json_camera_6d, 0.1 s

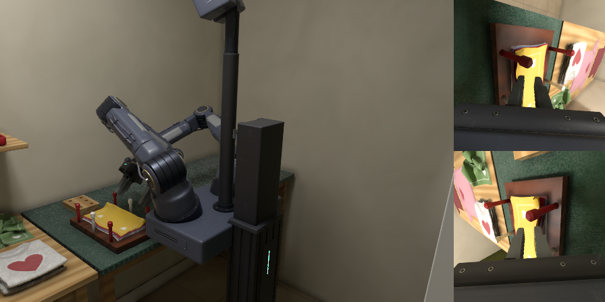R -453 173 1435, -47 81 -35, 41 55 73, 16. L -329 203 1339, -47 81 -35, -41 -55 -73, 16. Base. Camera 680, 4 -96 -27
{"right": {"position": [-0.453, 0.173, 1.435], "rotation": [-0.780, -0.196, 0.594, 0.414, 0.549, 0.726], "gripper": 0.016}, "left": {"position": [-0.329, 0.203, 1.339], "rotation": [0.781, 0.195, -0.593, -0.414, -0.549, -0.726], "gripper": 0.016}, "base": [0.000, 0.000, 0.000]}

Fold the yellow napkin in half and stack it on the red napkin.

{"right": {"position": [-0.451, 0.145, 1.429], "rotation": [-0.775, -0.194, 0.601, 0.425, 0.545, 0.723], "gripper": 0.016}, "left": {"position": [-0.327, 0.176, 1.332], "rotation": [0.782, 0.191, -0.594, -0.420, -0.543, -0.727], "gripper": 0.016}, "base": [0.000, 0.000, 0.000]}
